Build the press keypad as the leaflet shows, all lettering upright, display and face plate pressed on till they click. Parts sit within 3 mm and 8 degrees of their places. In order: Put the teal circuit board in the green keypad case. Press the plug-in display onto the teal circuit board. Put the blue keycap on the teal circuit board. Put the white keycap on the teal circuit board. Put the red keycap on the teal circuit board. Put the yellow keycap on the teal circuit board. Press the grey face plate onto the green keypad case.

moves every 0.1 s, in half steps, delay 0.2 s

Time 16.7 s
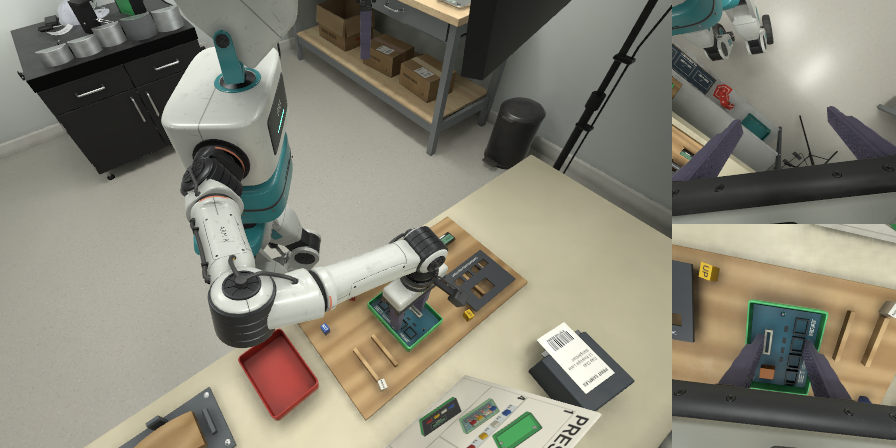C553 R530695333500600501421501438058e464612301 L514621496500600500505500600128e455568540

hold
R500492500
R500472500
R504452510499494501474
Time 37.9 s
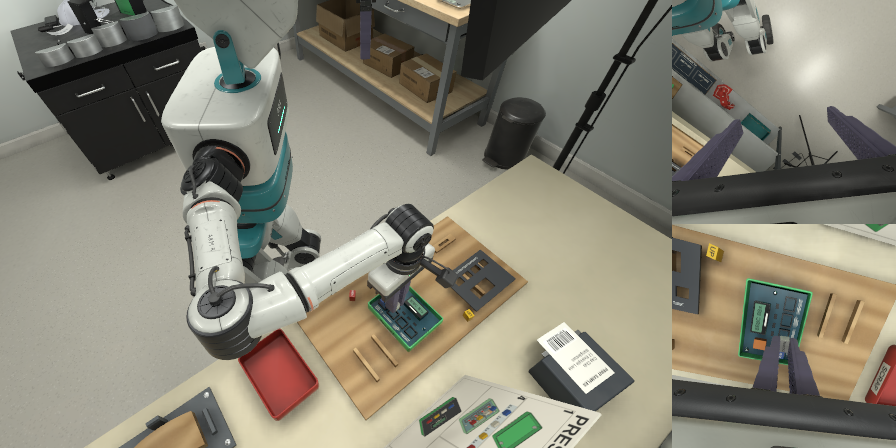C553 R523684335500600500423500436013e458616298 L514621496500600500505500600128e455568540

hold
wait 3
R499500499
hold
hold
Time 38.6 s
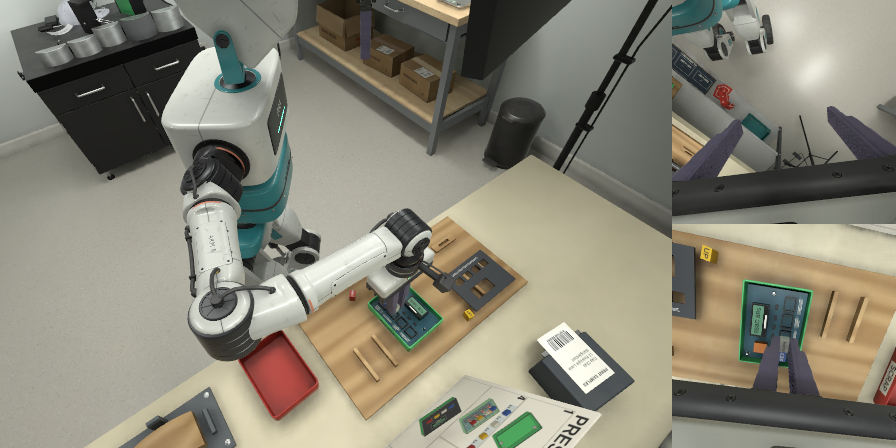C553 R523686336501600500421501438013e458617298 L514621496500600500505500600128e455568540

R500500500499500501500
hold
hold
R501504499
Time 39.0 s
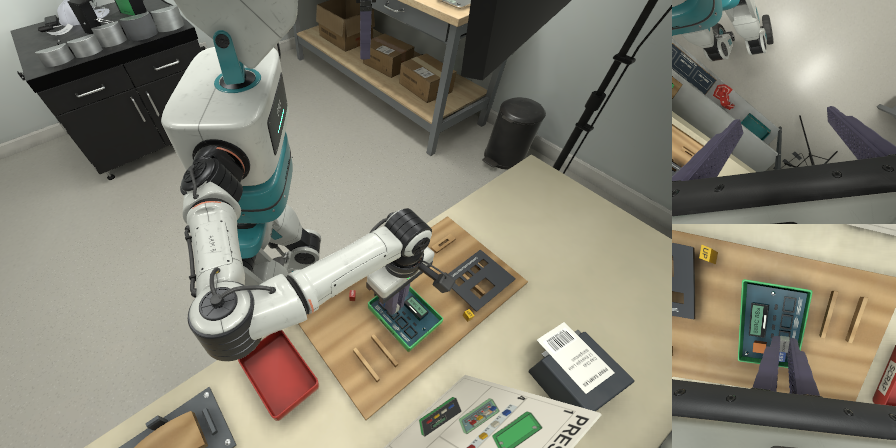C553 R523686335500600500421500438013e458617298 L514621496500600500505500600128e455568540

R501510499
R500512500500502500500
R500510500
R500510500
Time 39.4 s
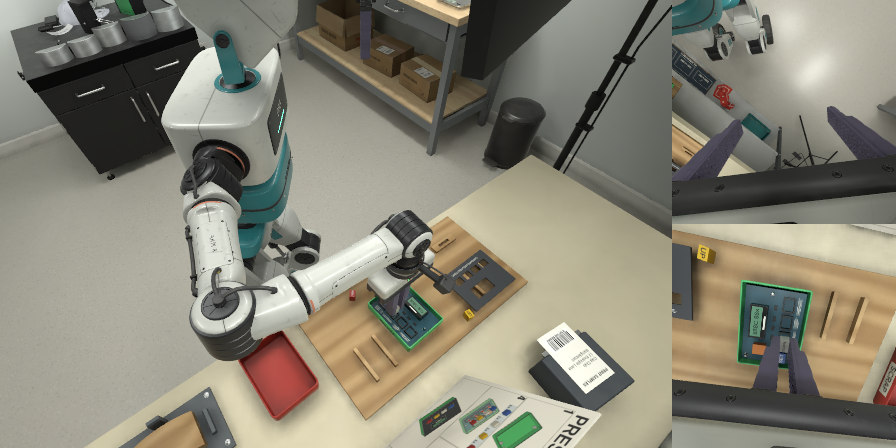C553 R523688335500600500421500438013e458617298 L514621496500600500505500600128e455568540

R500512500
R500512500
R500510500
R500510500
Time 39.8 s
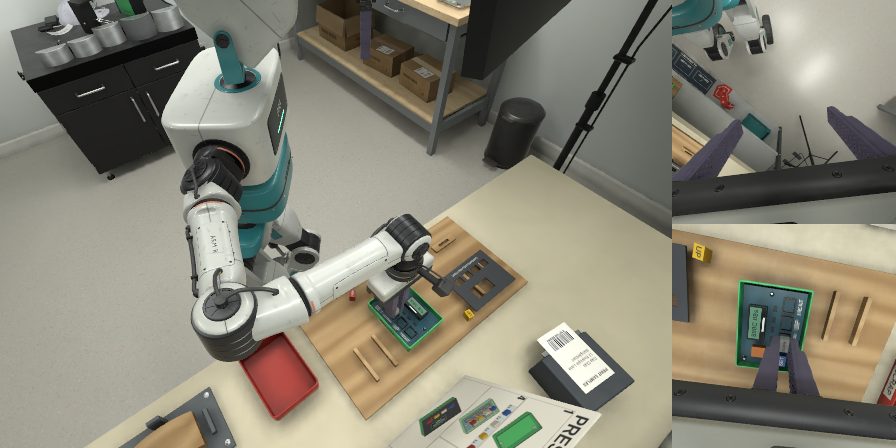C553 R523690335500600500421500439013e458617298 L514621496500600500505500600128e455568540

R501508499
hold
R500500500
hold
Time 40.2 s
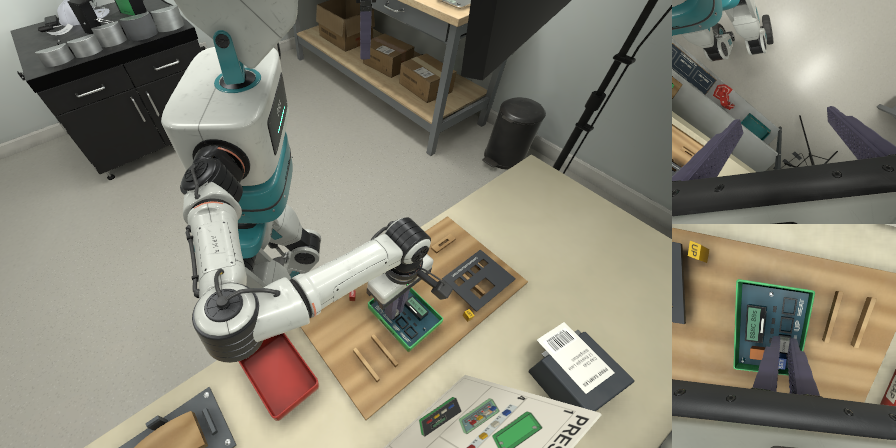C553 R523692335500600500421500439013e458618298 L514621496500600500505500600128e455568540

hold
R500500500500500500510
R500500500500500500507
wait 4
R500490500
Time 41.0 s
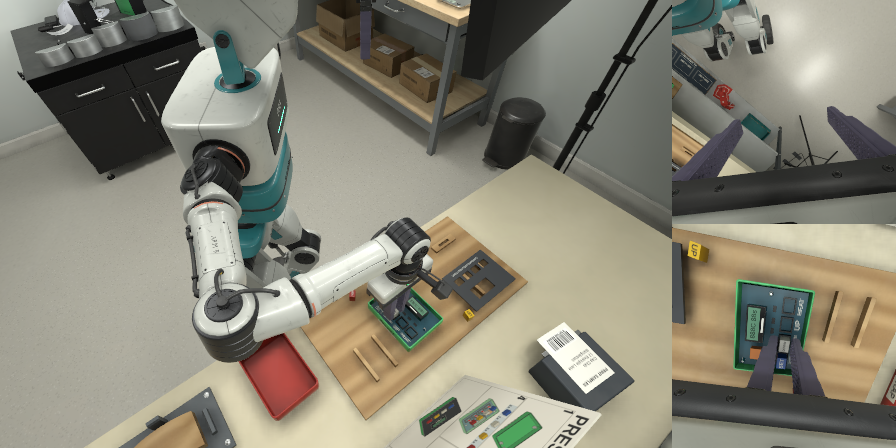C553 R523692335500600500421500439020e458618298 L514621496500600500505500600128e455568540

R500470500
R489456506500510500506
R471450516500530500500
R454460525500546500500
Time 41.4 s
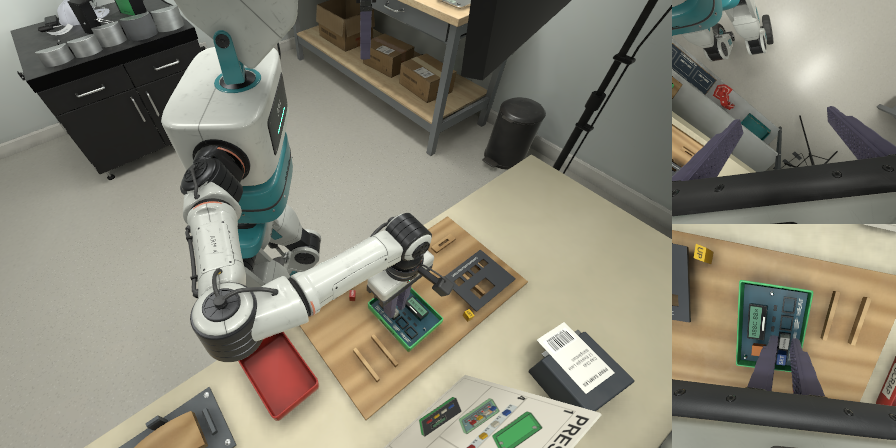C553 R523688335500600500420500440020e458617298 L514621496500600500505500600128e455568540

R443480531500556500500
R437496531500560500500
R440504531501560501500
R445512528501554501500
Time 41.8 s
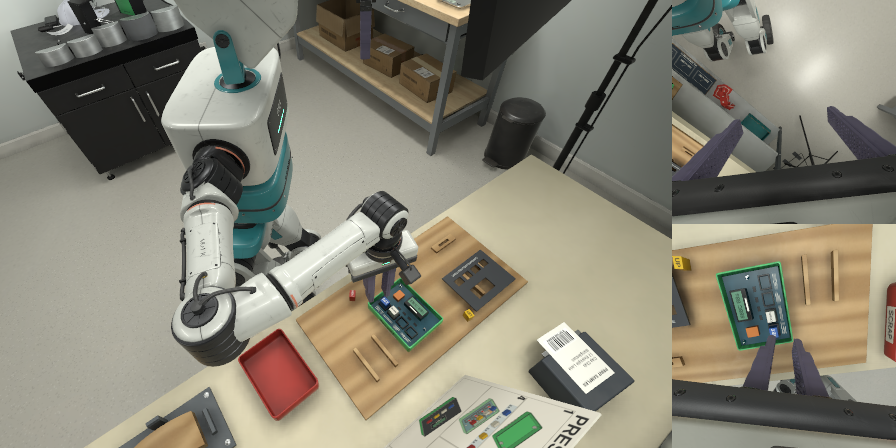C553 R512681341501600500404501472026e453617297 L514621496500600500505500600128e455568540

R455522524500546503500
R471530516500530503500e491504497
R486534509501514501500e497502500
R496526502e497504500
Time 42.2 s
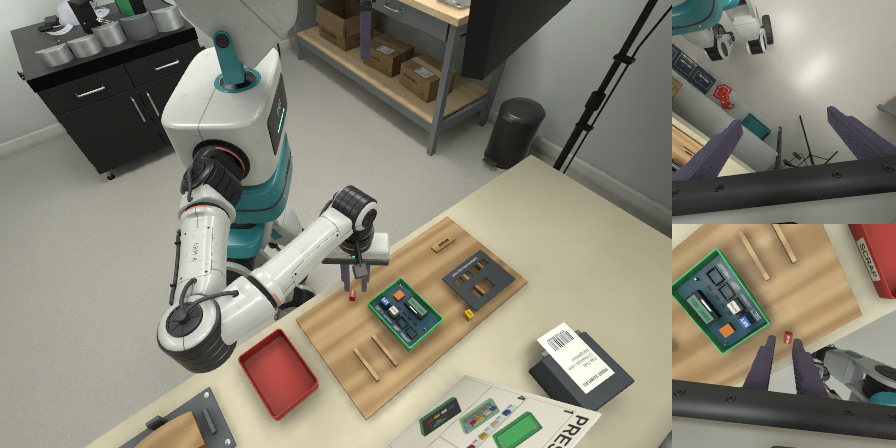C553 R501684347500600500400500509026e447620295 L514621496500600500505500600128e455568540

R497512500500502500500e496500499
R500502500
hold
hold
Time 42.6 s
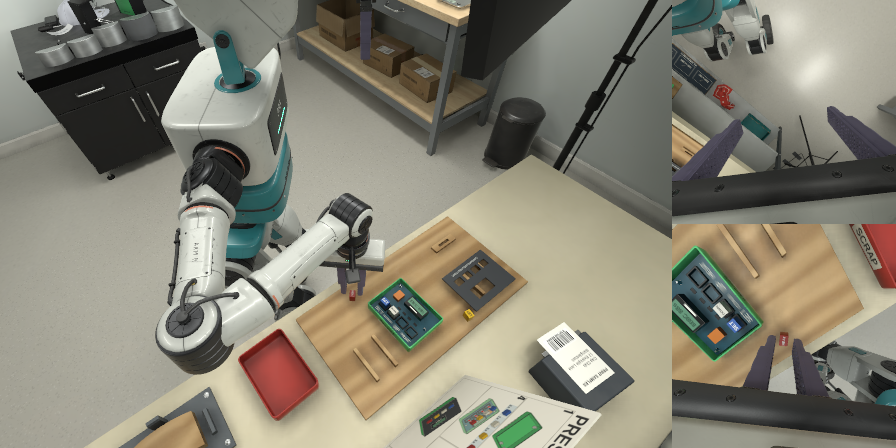C553 R500689347500600500401500513026e446620295 L514621496500600500505500600128e455568540

R500520500500494500500
R500538503500492500500
R499534501500494500500
R500518500
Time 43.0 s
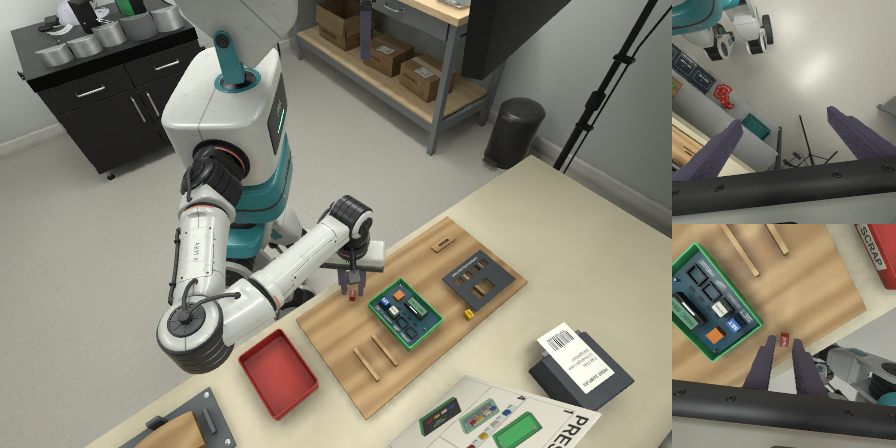C553 R500692348500600500401500511026e447620295 L514621496500600500505500600128e455568540

hold
R500502500
R500500500500500500481
R500500500
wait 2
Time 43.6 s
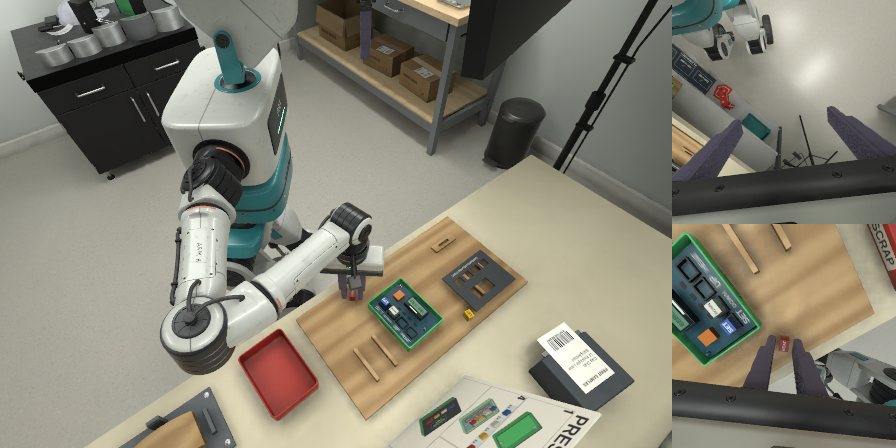C553 R500695348500600500400500509026e447621295 L514621496500600500505500600128e455568540

hold
hold
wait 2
R501474499
R507448496500496500500
